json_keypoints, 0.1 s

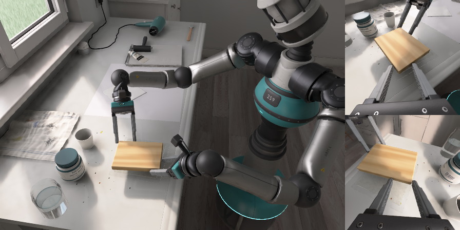R 552 -220 58, 31 69 -65, 91 -41 0, 51. L 510 -47 61, 27 -70 -66, -93 -36 0, 51. Camera 753 413 756, -40 -63 -67, -84 54 0
{"right": {"points": [514.9, -302.6, 136.0, 519.6, -205.3, 57.5, 584.6, -234.5, 57.5]}, "left": {"points": [477.5, 37.4, 140.4, 476.2, -59.8, 61.6, 542.8, -34.4, 61.4]}}

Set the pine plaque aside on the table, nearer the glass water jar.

{"right": {"points": [534.2, -258.0, 137.2, 541.7, -160.5, 59.4, 604.7, -190.2, 59.4]}, "left": {"points": [504.7, 76.8, 141.1, 501.7, -21.2, 63.5, 567.7, 2.1, 63.2]}}
